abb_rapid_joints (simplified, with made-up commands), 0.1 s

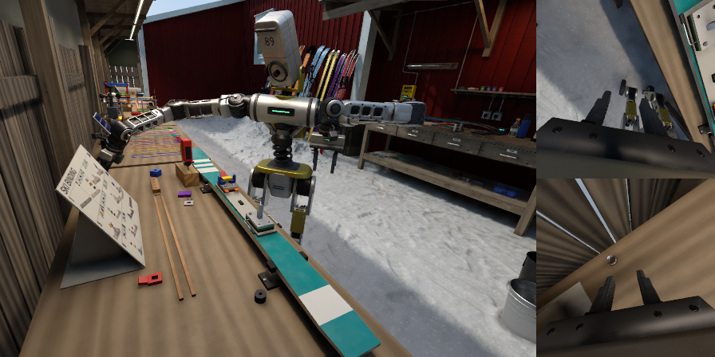R joints 52 78 -62 70 -121 64 67, 434 -669 108, 19 -45 -87, -92 -39 0, 39. L joints 106 64 -96 132 -79 92 -112, 322 222 234, 0 0 -100, 1 -100 0, 50. Torso joints 459. Base. Camera 1209 271 515, -90 -25 -36, -29 95 6
T_ROB_R: MoveAbsJ [52.0,77.7,-62.3,69.7,-121.1,64.4,66.8], v10, fine, tool0;
T_ROB_R: g_MoveTo 38.7;
T_ROB_L: MoveAbsJ [105.9,63.7,-95.9,131.6,-79.2,91.6,-112.0], v10, fine, tool0;
T_ROB_L: g_MoveTo 50.1;
Set_torso [458.5];
Set_base [0.0,0.0,0.0];

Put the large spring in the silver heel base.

T_ROB_R: MoveAbsJ [52.5,69.0,-62.4,53.7,-122.9,53.3,54.1], v800, fine, tool0;
